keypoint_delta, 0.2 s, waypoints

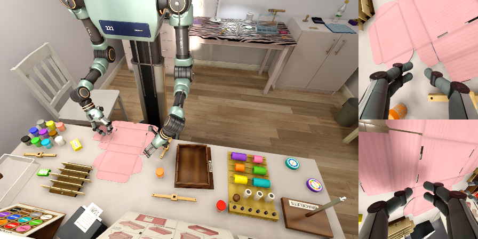R -396 767 592, 41 83 -37, 90 -42 5, 20, tips 0 -19 145, 12 18 147, -12 18 147. L -140 770 473, -53 85 -7, 50 37 78, 21, tips 0 20 145, 12 -18 147, -12 -18 147. Base. Camera 817, 1 74 67, 100 -1 0

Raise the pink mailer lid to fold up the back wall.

R527516553539465467517469476t500505500i500494500m500494500 L518516485458472504476481512t500496500i500506500m500506500 B500500500
